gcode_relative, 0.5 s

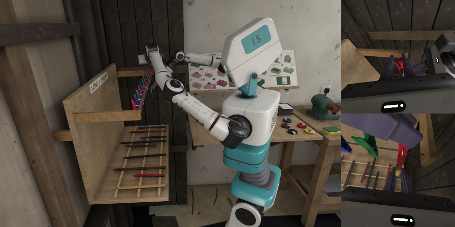R 678 -64 1270, 56 39 -73, 56 -83 -1, 17. L 700 -51 1391, 64 -58 -51, -67 -74 1, 25. Base. Camera -183 1013 1658, 52 -76 -39, -84 -55 -5

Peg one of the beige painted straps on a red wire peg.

T1 G91 G1 X1.4 Y0.8 Z13.3 A0.0 B0.0 C0.0 S0.0
T2 G91 G1 X0.0 Y0.0 Z0.0 A0.0 B0.0 C0.0 S11.7
